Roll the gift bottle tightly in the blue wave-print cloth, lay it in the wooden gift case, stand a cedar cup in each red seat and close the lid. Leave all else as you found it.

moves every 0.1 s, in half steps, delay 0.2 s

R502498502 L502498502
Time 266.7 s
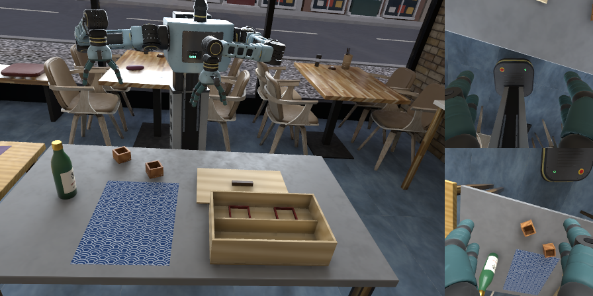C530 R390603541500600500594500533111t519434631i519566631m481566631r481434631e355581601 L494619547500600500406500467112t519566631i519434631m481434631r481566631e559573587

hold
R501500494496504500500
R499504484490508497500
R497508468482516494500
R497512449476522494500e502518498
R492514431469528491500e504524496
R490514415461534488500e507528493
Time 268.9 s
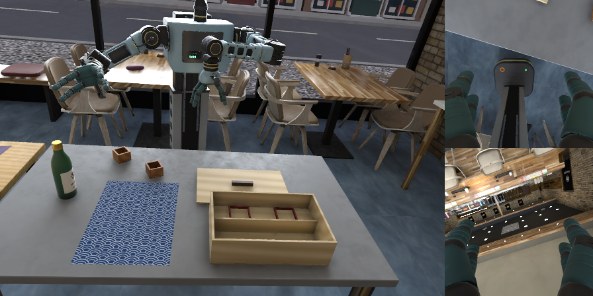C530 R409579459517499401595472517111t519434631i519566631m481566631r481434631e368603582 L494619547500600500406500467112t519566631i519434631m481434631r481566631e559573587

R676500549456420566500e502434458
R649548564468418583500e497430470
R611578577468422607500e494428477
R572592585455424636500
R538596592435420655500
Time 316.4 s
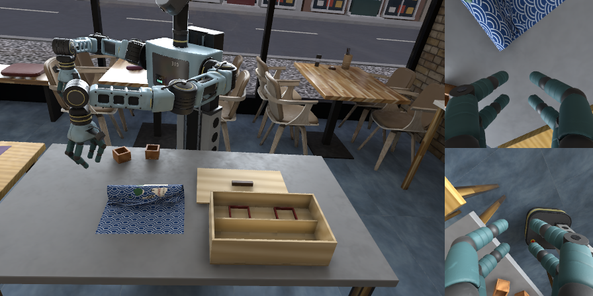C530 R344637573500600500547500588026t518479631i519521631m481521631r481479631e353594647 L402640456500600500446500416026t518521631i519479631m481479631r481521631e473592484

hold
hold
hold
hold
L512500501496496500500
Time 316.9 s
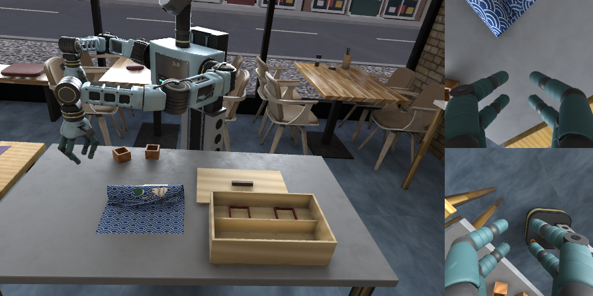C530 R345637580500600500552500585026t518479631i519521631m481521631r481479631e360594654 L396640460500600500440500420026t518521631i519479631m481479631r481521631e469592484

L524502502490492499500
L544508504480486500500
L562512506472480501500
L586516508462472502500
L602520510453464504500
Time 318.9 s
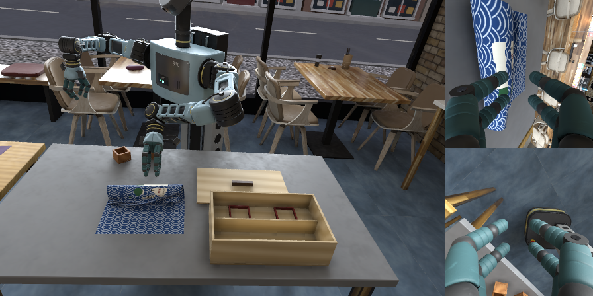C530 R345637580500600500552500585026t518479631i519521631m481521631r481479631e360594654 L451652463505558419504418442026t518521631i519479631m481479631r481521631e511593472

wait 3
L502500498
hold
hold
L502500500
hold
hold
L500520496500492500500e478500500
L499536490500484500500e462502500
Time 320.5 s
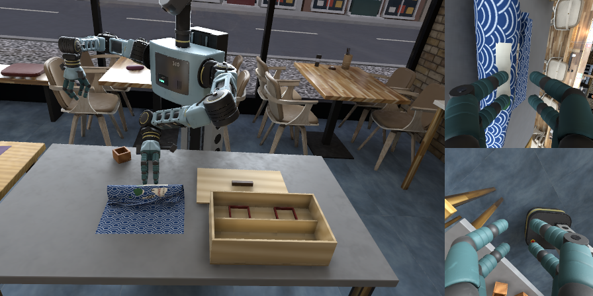C530 R345637580500600500552500585026t518479631i519521631m481521631r481479631e360594654 L451657457513558419509418443025t518521631i519480630m481480631r481521631e507594472

L515496423
L515500423i500496502m500495501
L517502425i500494502
L517500425m500494501
L517502425i500493502
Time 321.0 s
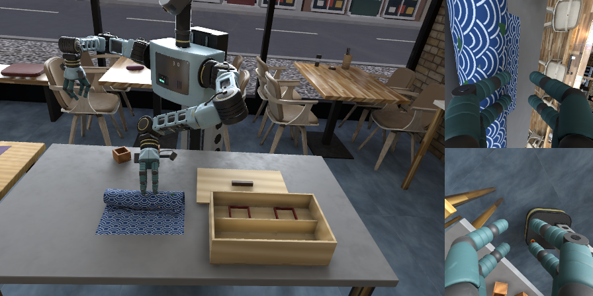C530 R345637580500600500552500585026t518479631i519521631m481521631r481479631e360594654 L454656442514558420510419443022t518521631i519483630m481482630r481521631e513592472

L517502423m500493501e514496503
L517502423i500493502e512496501
L517502425m500498500e510496501
L516502431e508500501
L514494441i500496500m500502500e504498500
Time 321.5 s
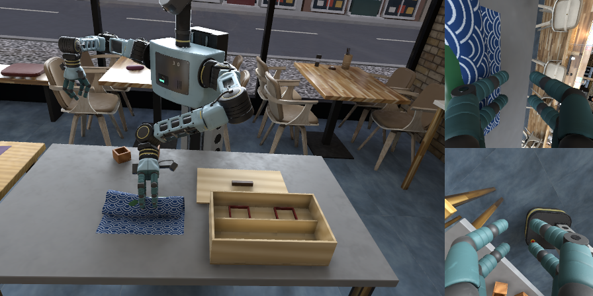C530 R345637580500600500552500585026t518479631i519521631m481521631r481479631e360594654 L457656426514558420510419443026t518521631i519479632m481476631r481521631e518591472

L510484459m500503500e506496501
L502470502i500501499e508486503
L493462552i500504499
L485472601
L480488625
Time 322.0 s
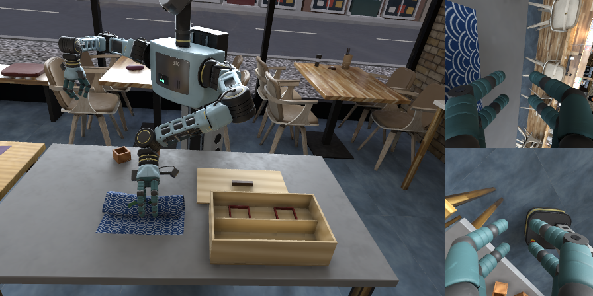C530 R345637580500600500552500585026t518479631i519521631m481521631r481479631e360594654 L458654418514558420510419443030t518521631i519475632m481478631r481521631e519590472

L483502615
L488506585
L494504548500498500500
L498502522
hold
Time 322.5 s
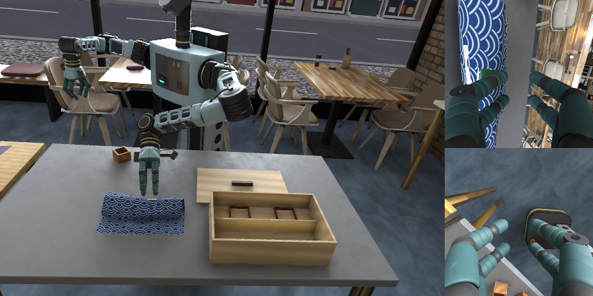C530 R345637580500600500552500585026t518479631i519521631m481521631r481479631e360595654 L455652439513558419510418443027t518521631i519478631m481479631r481521631e517589472

hold
hold
hold
hold
hold
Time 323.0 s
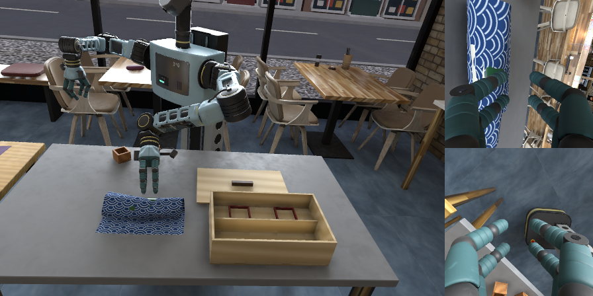C530 R345637580500600500552500585026t518479631i519521631m481521631r481479631e360595654 L454652440514558420510418443027t518521631i519478631m481479631r481521631e516590472

L500498502
hold
hold
hold
hold
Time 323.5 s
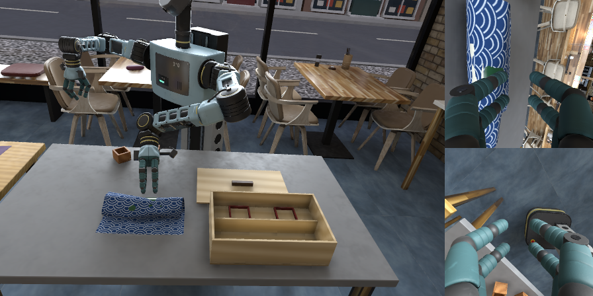C530 R345637580500600500552500585026t518479631i519521631m481521631r481479631e360595654 L454652441514558420510418443027t518521631i519478631m481479631r481521631e516589472

hold
hold
hold
L506498517500514500500
L507500531500526500500
L509522537500528500500
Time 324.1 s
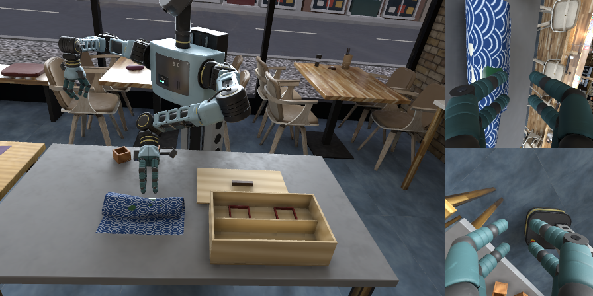C530 R345637580500600500552500585026t518479631i519521631m481521631r481479631e360595654 L454652441514558420510418443027t518521631i519478631m481479631r481521631e516589472

L508544527500520500500e510510501
L504544498
L503528470
L503506448
L504492436
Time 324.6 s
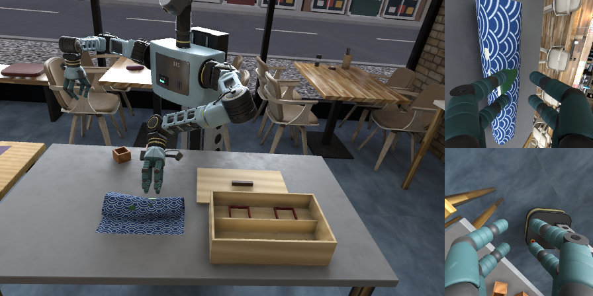C530 R345637580500600500552500585026t518479631i519521631m481521631r481479631e360595654 L455657445502557418501418443027t518521631i519478631m481479631r481521631e520591472

L505486430
L505490428
L503494426
L503500426
L505500426i500496501m500497501
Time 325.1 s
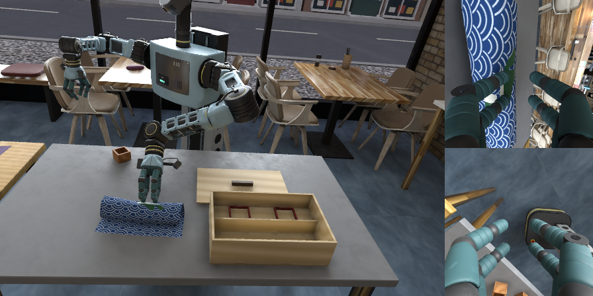C530 R345637580500600500552500585026t518479631i519521631m481521631r481479631e360594654 L455656433502558418501418442024t518521631i519481631m481481631r481521631e522590473

L505500428m500496501e496494500
L505502428i500494501m500495501e488498497
L503502428i500494501m500495501e484500497
L505502428i500494501m500496501e484502497
L505504428i500494502m500496501e482506496
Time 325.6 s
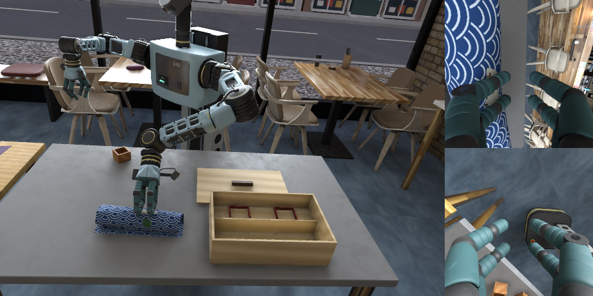C530 R345637580500600500552500585026t518479631i519521631m481521631r481479631e360595654 L455656417502558418501418442024t518521631i519481630m481480631r481521631e522589473

L504506432m500496501e482502498
L504502440t500506500i500488501m500491500r500506500
L504484454500502500500t500518500i500475499m500478499r500518500
L503464468506500501500t500526500i500462497m500466497r500526500
L503444488524500500500i500464495m500473497
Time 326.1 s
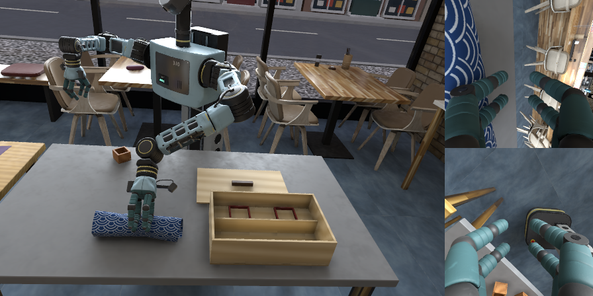C530 R345637580500600500552500585026t518479631i519521631m481521631r481479631e360594654 L456656402502558419501419442029t518522631i519477632m481476632r481522631e518590472

L503436508546500502500i500486498m500489499
L500452538562500502500i500503501m500501501
L498478562570500503500i500510502m500505501
L497504578572500503500m500504501
L498520582570502503500
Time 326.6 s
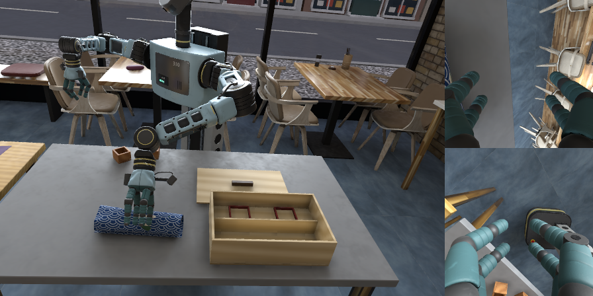C530 R345637580500600500552500585026t518479631i519521631m481521631r481479631e360594654 L456647402502577437502437423086t518548631i519445630m481449630r481547631e520584473

L500534568554502501500
L500542546536502501500
L502534524520500500500i500501500
hold
hold
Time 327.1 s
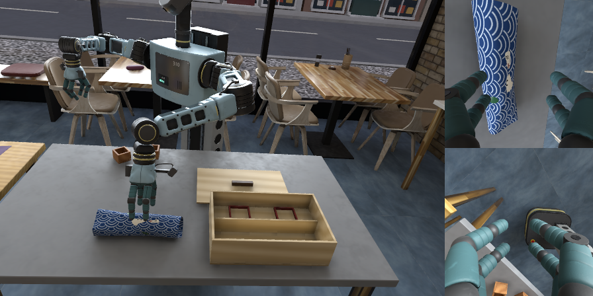C530 R345637580500600500552500585026t518479631i519521631m481521631r481479631e360594654 L455651415500595470502470405081t518548631i519451631m481452631r481548631e519585473

hold
hold
L502500502
hold
hold
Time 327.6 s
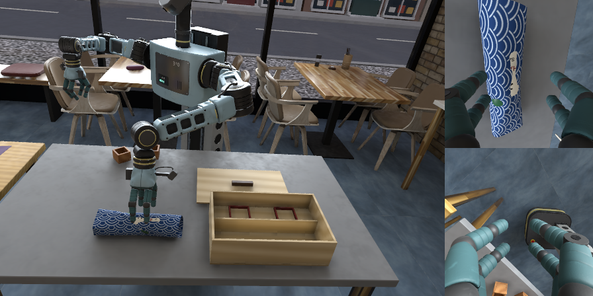C530 R345637580500600500552500585026t518479631i519521631m481521631r481479631e360594654 L456654417500597474502474403081t518548631i519451631m481452631r481548631e518586472

hold
hold
hold
hold
hold
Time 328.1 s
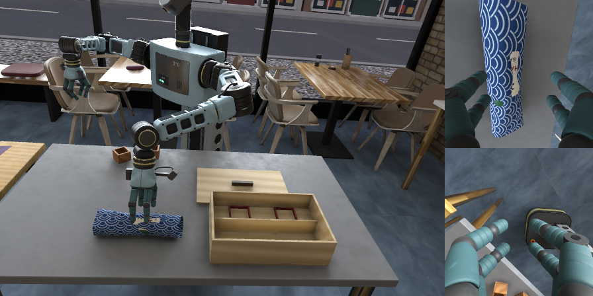C530 R345637580500600500552500585026t518479631i519521631m481521631r481479631e360594654 L456654417500597474502474403081t518548631i519451631m481452631r481548631e518586472

hold
L502498504496500500500t500496500i500504500m500504500r500496500
L501498508490500501500t500488500i500513500m500512500r500488500
L501498514478500500500t500488500m500512500r500488500
L500496520468502501500t500488500i500512500m500512500r500488500
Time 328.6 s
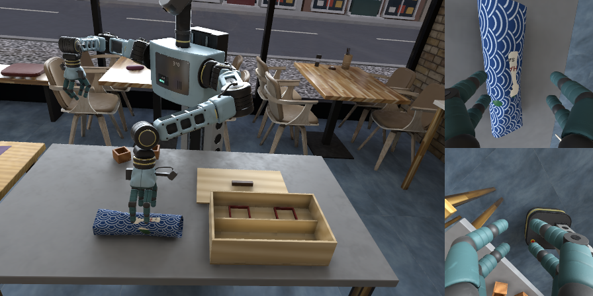C530 R345637580500600500552500585026t518479631i519521631m481521631r481479631e360594654 L455654417500597474502474404079t518547631i519452631m481452631r481547631e518586472

L499496528454502500500t500488500i500512500m500512500r500488500e529490507
L499494534446504501500t500488500i500512500m500512500r500488500e528494507
L498496540440504500500t500489500i500512500m500512500r500488500e524496506
L496496540440504500500t500496499i500506499m500506499r500494499
L497496536444504501500t500487496i500519494m500520494r500481494
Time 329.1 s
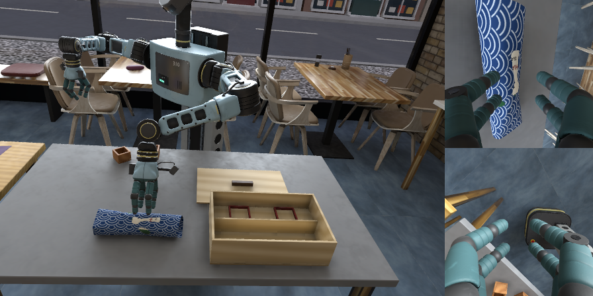C530 R345637580500600500552500585026t518479631i519521631m481521631r481479631e360594654 L455653420500587450501450413042t518528631i519470631m481470631r481530631e524584474

L497496530452502502500t500497499i500505499m500505499r500495499
L498496522466502501500t500488496i500517494m500518494r500483494
L499498514478502502500t500504503i500495503m500494503r500506503
L499498508488502501500t500505503
Lt500507503
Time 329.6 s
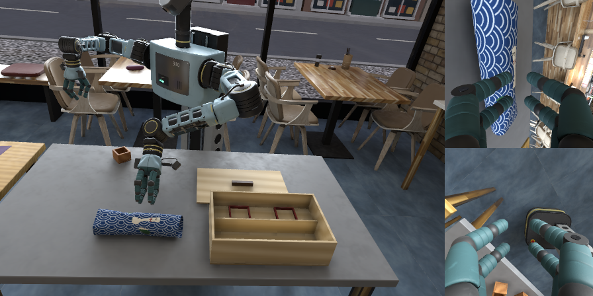C530 R345637580500600500552500585026t518479631i519521631m481521631r481479631e360594654 L455652427499562422499422438015t518516629i519485628m481485629r481515628e525586474

Lm500495501
hold
hold
L503516492500498500500
L504532482
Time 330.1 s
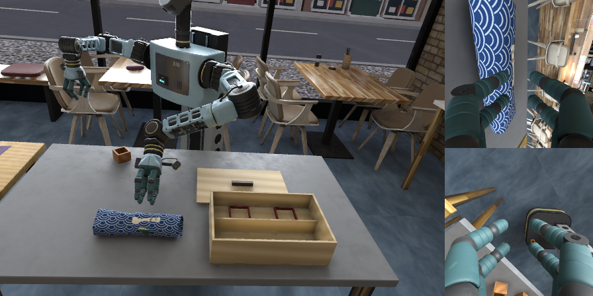C530 R345637580500600500552500585026t518479631i519521631m481521631r481479631e360594654 L454652427498558418499418442025t518521631i519480631m481479631r481521631e524587474

L502532462
L501518446
L500504438
L502496436e486498497
Re498498498 L502498440e486496497
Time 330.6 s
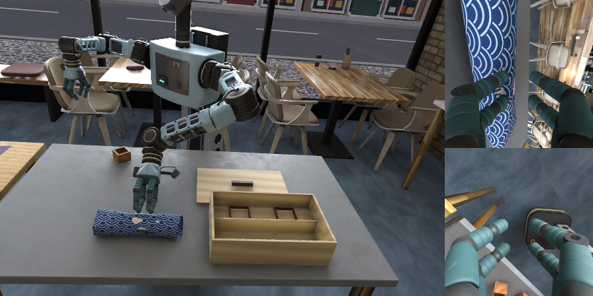C530 R345637580500600500552500585026t518479631i519521631m481521631r481479631e360594654 L454656419499558418499418442024t518521631i519481631m481480631r481521631e522589473

L501500442i500496501
L501502446m500498501
L501500450i500494501m500497501
L502498452
L502496454i500494501
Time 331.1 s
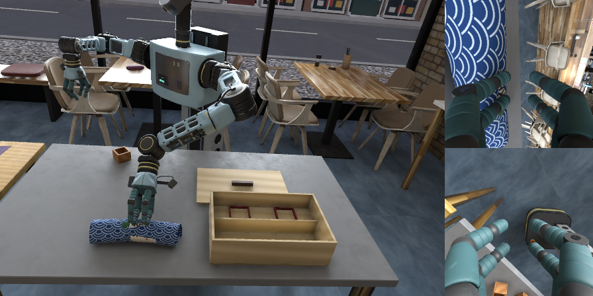C530 R345637580500600500552500585026t518479631i519521631m481521631r481479631e360594654 L454656408499558418499418442023t518521631i519482631m481480631r481521631e520588473

L502482460502500500500i500494501
L501464470506500499500t500505500i500489501m500492501r500505500
L503444484524500498500t500517500i500476500m500482500r500517500
L504436500544500498500t500526500i500474500m500474500r500526500
L502450522562500500500i500481499m500479499
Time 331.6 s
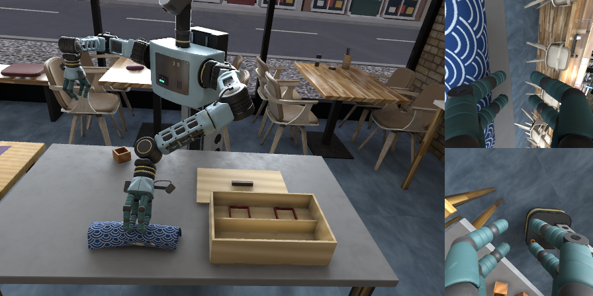C530 R345637580500600500552500585026t518479631i519521631m481521631r481479631e360594654 L454652399500562421499421438041t518527632i519470632m481472632r481526631e518587472

L500474542570500501500t500512499i500491499
L499502556572500501500
L500522562568500500500m500498500
L501536554554502499500e474506496
L502544538538502500500
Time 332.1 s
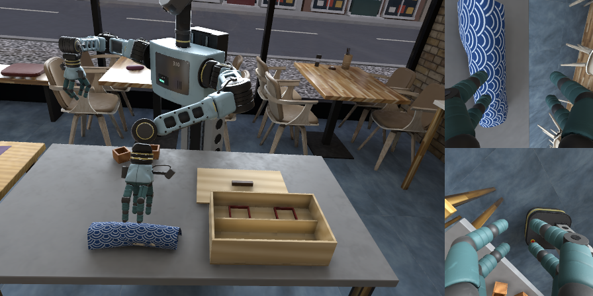C530 R345637580500600500552500585026t518479631i519521631m481521631r481479631e360594654 L454647406500589454499454411080t518548631i519452631m481452631r481547631e518583473

L502534520
L501520510
hold
hold
hold
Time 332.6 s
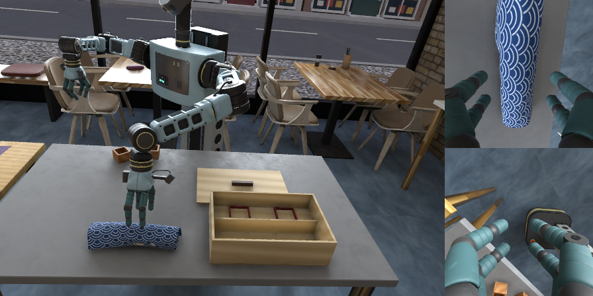C530 R345637580500600500552500585026t518479631i519521631m481521631r481479631e360594654 L454654413500597474498474403080t518548631i519452631m481452631r481547631e515584472

hold
L505520494500504500500
L505540490500508500500
L505560484500510500500
L503566484500508500500t500495500i500506500m500505500r500496500
L501564484
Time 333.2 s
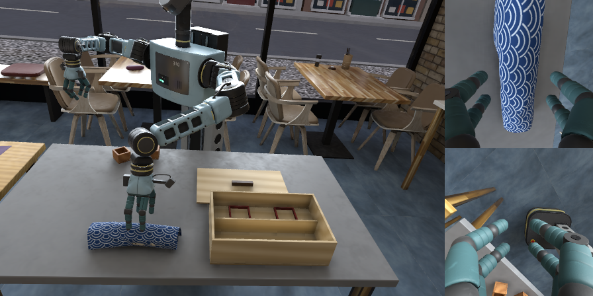C530 R345637580500600500552500585026t518479631i519521631m481521631r481479631e360594654 L454658412499597474495474404080t518548631i519452631m481452631r481547631e514586472

L501554488t500495500i500506500r500496500
L501536492t500495500i500505500m500505500r500496500
Lt500495500i500506500m500505500r500496500
Lt500495500m500505500r500496500
Lt500495500i500505500m500505500r500496500
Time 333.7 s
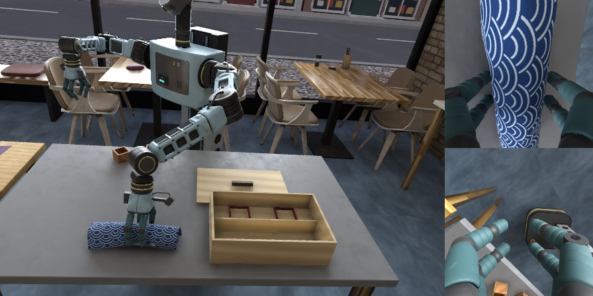C530 R345637580500600500552500585026t518479631i519521631m481521631r481479631e360594654 L454670409498597474493474404064t518540631i519460631m481458631r481542631e510592471

Lt500495500i500505500m500505500r500495500
Lt500495500i500505500m500505500
Lm500505500r500495500
Lt501500500m500505500
hold
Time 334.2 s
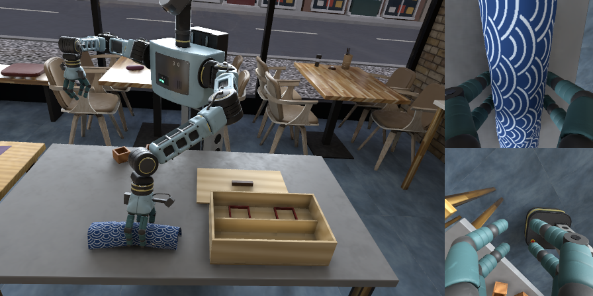C530 R345637580500600500552500585026t518479631i519521631m481521631r481479631e360594654 L454670409498597474493474404059t518537631i519462631m481464631r481538631e510592471

Li500501500
Lm500505500r500500499
Lt499500500
hold
Lm500505500
